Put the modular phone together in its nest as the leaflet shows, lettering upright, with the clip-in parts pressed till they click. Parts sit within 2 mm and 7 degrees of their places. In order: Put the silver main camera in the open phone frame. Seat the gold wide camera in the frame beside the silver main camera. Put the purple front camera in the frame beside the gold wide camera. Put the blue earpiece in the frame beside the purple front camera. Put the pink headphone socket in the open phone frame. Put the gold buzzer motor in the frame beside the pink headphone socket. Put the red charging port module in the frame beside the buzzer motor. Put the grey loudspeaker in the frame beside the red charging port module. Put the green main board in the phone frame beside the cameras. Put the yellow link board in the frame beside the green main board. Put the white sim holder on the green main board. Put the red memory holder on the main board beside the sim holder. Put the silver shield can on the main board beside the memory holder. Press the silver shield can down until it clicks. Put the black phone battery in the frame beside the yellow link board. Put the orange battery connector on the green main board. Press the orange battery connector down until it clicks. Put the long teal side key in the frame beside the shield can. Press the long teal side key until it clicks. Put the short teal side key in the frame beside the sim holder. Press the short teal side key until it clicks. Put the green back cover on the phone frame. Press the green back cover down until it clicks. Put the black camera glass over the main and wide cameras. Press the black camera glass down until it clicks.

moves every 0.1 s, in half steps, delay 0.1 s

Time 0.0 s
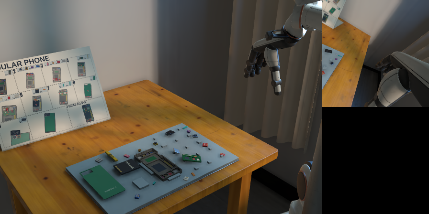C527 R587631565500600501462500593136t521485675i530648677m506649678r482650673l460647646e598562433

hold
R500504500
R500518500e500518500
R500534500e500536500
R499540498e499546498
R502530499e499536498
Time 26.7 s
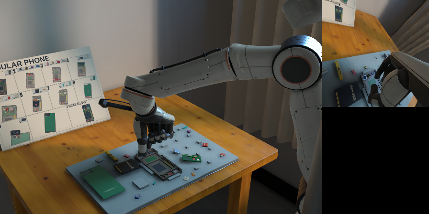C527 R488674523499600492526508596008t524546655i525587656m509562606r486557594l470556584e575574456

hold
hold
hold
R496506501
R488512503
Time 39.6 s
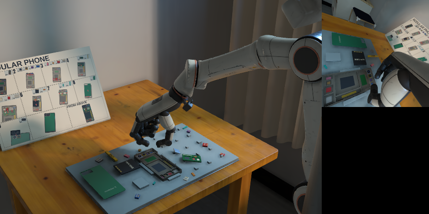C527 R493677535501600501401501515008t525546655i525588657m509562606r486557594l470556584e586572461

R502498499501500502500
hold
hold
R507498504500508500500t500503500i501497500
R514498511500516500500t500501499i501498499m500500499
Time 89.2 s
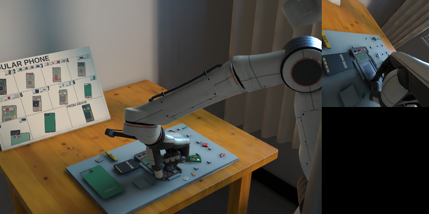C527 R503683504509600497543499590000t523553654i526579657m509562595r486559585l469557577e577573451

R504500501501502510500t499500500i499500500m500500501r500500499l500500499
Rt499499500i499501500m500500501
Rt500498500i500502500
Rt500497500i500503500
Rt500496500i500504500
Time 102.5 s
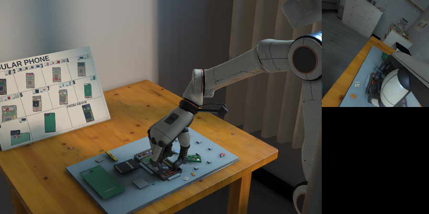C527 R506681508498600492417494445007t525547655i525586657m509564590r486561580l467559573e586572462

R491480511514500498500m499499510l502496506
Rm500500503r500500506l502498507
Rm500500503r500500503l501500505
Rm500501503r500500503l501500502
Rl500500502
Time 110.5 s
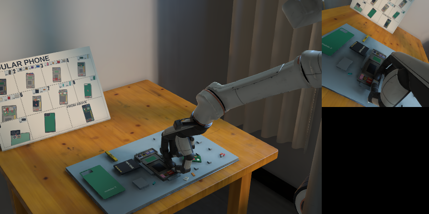C527 R510683509496598483444512582003t525549654i525582657m509564589r486561580l469560572e607571438

R504498505
R504498505502500499500
R502500501512500497500
R501502496522500491500t500506498r500501499
R499502496521500492500t499503499i500498499
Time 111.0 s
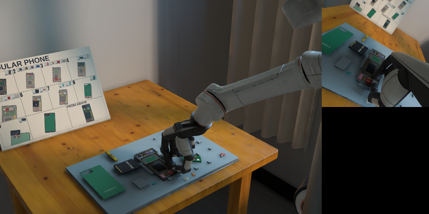C527 R511683510498599488445509583003t525549654i526582657m509564589r486561580l469560572e608571438

R499500496t499500500i500501500r500499500
Rt500499500r500499500
Rt501498500i500502500
Rt501497500i500502500
hold
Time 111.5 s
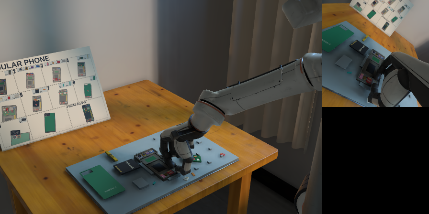C527 R510683510501600495445505583005t525548654i525584657m509564589r486560580l469560572e609571438

Rt500497501
hold
R502496499
R502490499
R505478503502500501500i500501500m500500501r500500501l500500501
R510468507504500501500t500502500m500499507r500500505l500499502
R515470508506500500500m500499508r500498505l501497507
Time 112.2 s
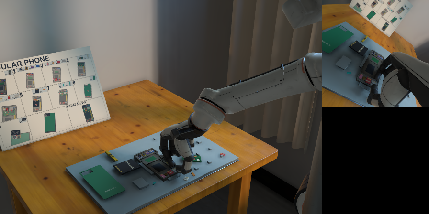C527 R511681510501600495445504583008t525545655i525585657m509564589r486560580l469560572e611571437

R517478508509500502500m500500508r500498509l502495507
R514488506m500500508r500499506l501498507
Rt499500500m500500503r500500505l500501504
Rm499500503r500500503l500501504
R500498500m499500503r500500503
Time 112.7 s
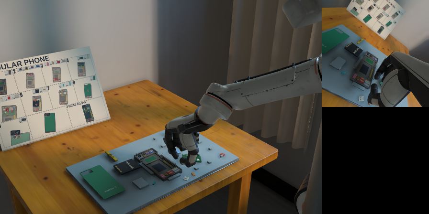C527 R514676512500600500445499583006t525547655i525586657m509563601r486558590l469556582e616572434

Ri500501500r500499502
R503498503500504500500t500494500i499506500r500499502l501499501
R509498508501508502500t500492500i499508500m500499502
R518498518499518504500
R529498527498530507500
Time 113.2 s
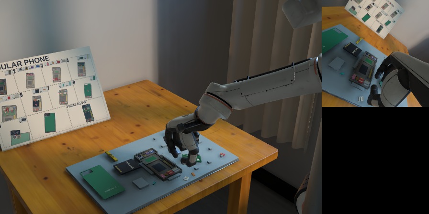C527 R514676513499600500447499585014t524542655i525591657m508563604r486557594l470555585e616572434

R537498535498540509500
R543498540499546511500
R543498540499546511500
R540498536500542508500
R529498529502532506500
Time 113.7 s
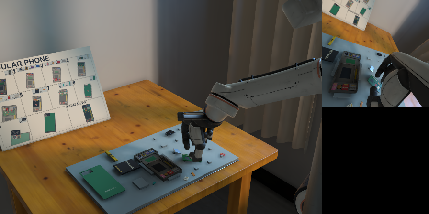C527 R523676522489599500481498598018t524539655i525594657m508562605r486557594l470555585e616573432

R520498519503522503500
R511500509502510499500
hold
hold
R502498499500500500500
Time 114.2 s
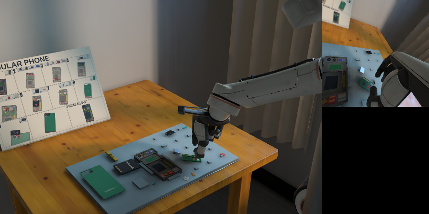C527 R528675527486599502499497600018t524539655i525594657m508562605r486557594l470555585e615572432

hold
hold
R496506501
R490514501
R485524500
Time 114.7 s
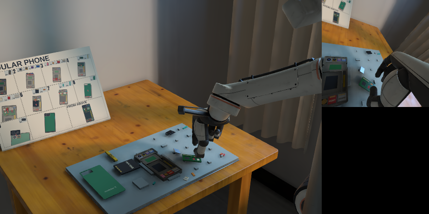C527 R528676527486599502499497600018t524539655i525594657m508562605r486557594l470555585e615572432

R485534498498500501500
R489534499
R494522502
R498510501500500500500
R502506499
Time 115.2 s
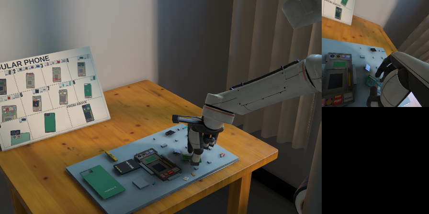C527 R524683527486599501498498600018t524539655i525594657m508562605r486557594l470555585e609571437

hold
hold
Rt500503500i499499499
Rt500507500i500494500
R500500500
Rt500503500i501495500
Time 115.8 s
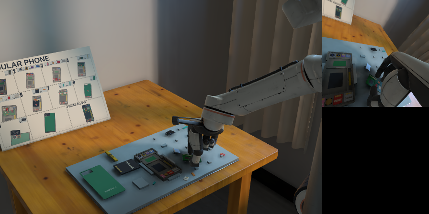C527 R524684527487599501499498600013t524543655i524592657m509562605r486557594l470555585e609571437

Rt500499499i500498498
Rt501501498i501496497m500500498r500500498l500500498
Rt501503498i501494497m500500495r500500496l501500496
Rt501504498i501495498r500500496
Rt500506498m500500495r500500496l501501496
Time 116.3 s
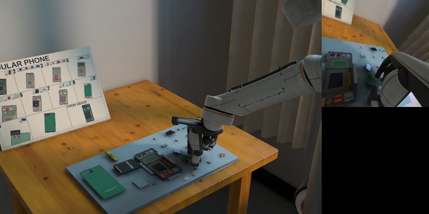C527 R524684527487599501499498600013t525542655i525591656m509562603r486557592l470555583e609571437

Rm500500496r500500496l501501496
Rm501500496r500500496
Rm501500496r500501496l500501497
R502494499m500500496r499501496l500501497
R502488499m500500496r499501496l500501497
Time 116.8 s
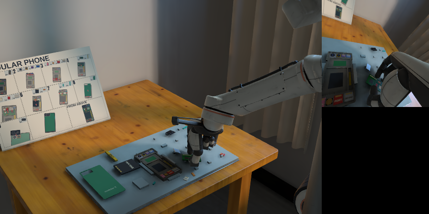C527 R524684527487599501498498600013t524542655i525591656m509562595r487557585l470557577e609571437

R498482501500506500500m500501496r499501497l500501497
R494476502500512500500
R487476500500526500500m500502498r500502498l500501498
R480478497498544499500
R472484498496558499500
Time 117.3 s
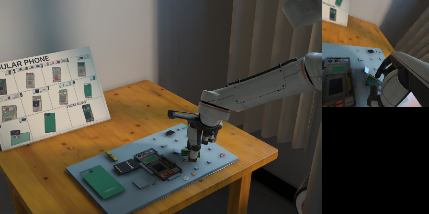C527 R523679527486599503509498600014t524542655i525591656m509563590r486558581l469558573e609571438

R466490497496566499500r499502499
R462496499495572497500
R462500499495574497500
R464502498496572499500
R463502496496574501500
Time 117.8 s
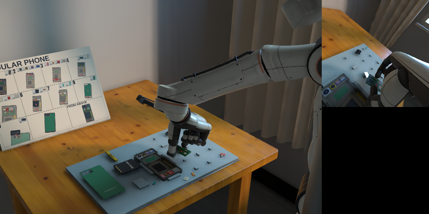C527 R514676526489599508566501575015t524542655i525591656m509564589r485561579l469559572e587571451

R464502498494572502500
R465502500494572502500
R465502500497572503500
R464502498497574503500
R466500499497572503500
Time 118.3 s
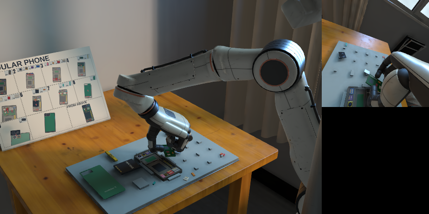C527 R504676526494599511599505515015t524542655i525591656m509564589r485561579l469559572e563579463

R467500501497572505500
R465502500497574505500
R465502500497574505500
R468500499500568506500
R473498500500560506500
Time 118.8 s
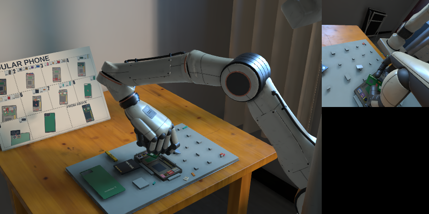C527 R494677525499599512585507448015t524542655i525591656m509564589r485561579l469559572e549592476

R479498500499546504500
R487500500499530504500
R496498499501516504500
hold
hold
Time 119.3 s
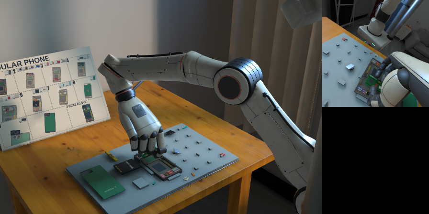C527 R489677525502599513560509420015t524542655i525591656m509564589r485561579l469559572e547596481

R502500501499498502500
R505504503495498506500
R508512506492496507500
R509518508490496507500
R509524508490496507500
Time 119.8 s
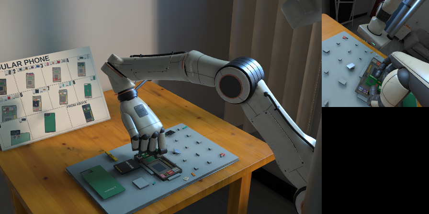C527 R490678526498600509561508421015t524542655i525591656m509564589r485561579l469559572e548596482

R506520505493498504500
R502514501
R502506499
R504504499
hold
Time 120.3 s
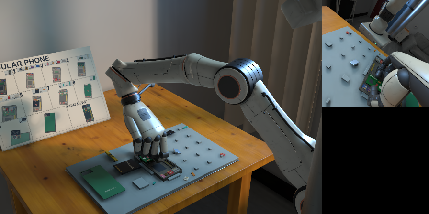C527 R490683527495600504562506422015t524542655i525591656m509564589r485561579l469559572e548597485

R506498498
R508498498
R508498500
R504500501498500494500
R500502500496500487500t501505498i500497499
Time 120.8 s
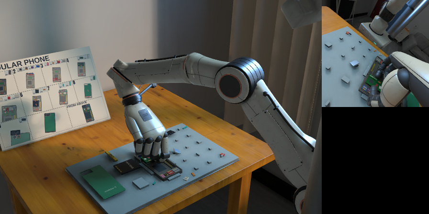C527 R491684527495600504562506422015t524542655i525591656m509564589r485561579l469559572e549597484

Rt501502500i500499500
R500500500t500499500i500500499
Rt500498500i500501499
Rt500497500i500502499
Ri500502500
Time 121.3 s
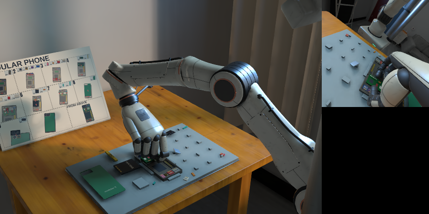C527 R491684527501600502562501421015t524542654i525591656m509564589r485561579l469559572e546600486

hold
Rt500497501
hold
R501494498
R501486498t501498502r501500500l499500500
R496472495m500499502r501499502l500499502
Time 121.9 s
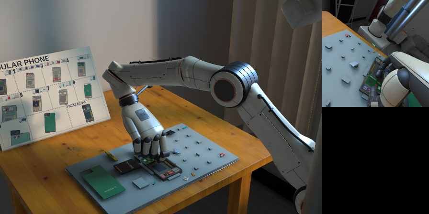C527 R491683527501600502562501421019t524538654i525593656m509564589r485561579l469559572e546600486

R491464490498500501500t500501500m500499508r501496505l500499502
R488470487497500503500m500497510r500498508l501498507
R488482489m500499510r500499506l500499504
R494490493m500500508r499499504l502498508
Rr499500503
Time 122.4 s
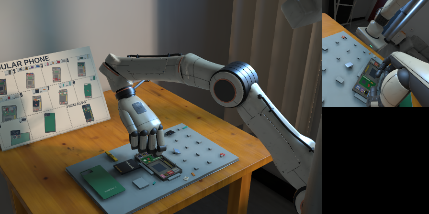C527 R488677524500600501562501421018t524539655i525593656m509561601r486558587l468557578e546600485

R504498499r500500503l502498504
Rr500500503l500500502
R502498499501498502500t500503500i500498501m499500501r500500504
R496498499501492502500t500509500i500493501
R490498501500482500500t500501500i500499500
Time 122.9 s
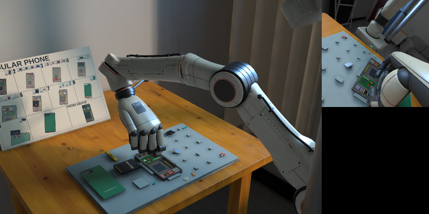C527 R488676524499600501563501422016t524540655i525592657m509562605r486557593l470555584e545600485

R478496502500466500500t500503499i500498499m500500498r500500498l501500498
R466496504502450501500t500501500i500495500m500500501r500499500l501500500
R456496505505438503500i500495500m500500501r500500501
R450496506506428505500t500503500i500495500r500500501
R448496507504424501500t500504500i500497500
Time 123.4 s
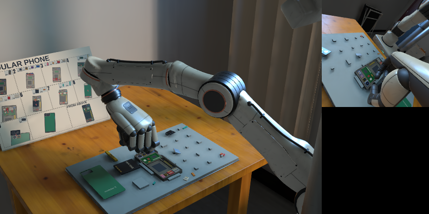C527 R479676526497600501590503456008t524545655i525587657m509561605r486557594l470555584e538606482

R448494507503426497500
R444494508501424496500t500500499i500498499
R445494510501424496500t501502499i501495498m500500498r500500498l500500498
R450494508501434498500t500499500i500499499m500501500r499500500l500500501
R458492506502444501500t500502499i500497499m500500499r500500499l500500499
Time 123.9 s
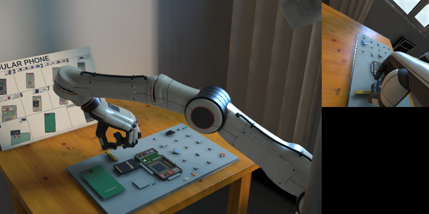C527 R465675528500600499597500524002t525549654i526583656m509561604r486557593l470555583e529613475

R470492503503458503500t500501501i500501501m499500502r500500501l500500501
R482494501503474503500
R492496500503488503500t500500501
R498496501
R500496500501500502500
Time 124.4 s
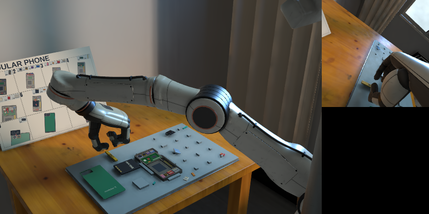C527 R459675529500600500587500550002t525549655i526584657m508561605r486557594l469555584e529610471

R502496499
Ri501500500
R502498499
R497506505
R495516512
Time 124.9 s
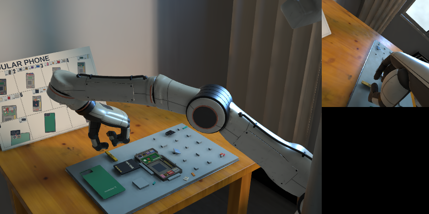C527 R458675529500600500587500550002t525549655i527584657m508561606r486557594l469555584e529610471

R494528514
R493534512
R498526507i499500500m501500500
R501516502
R502506499
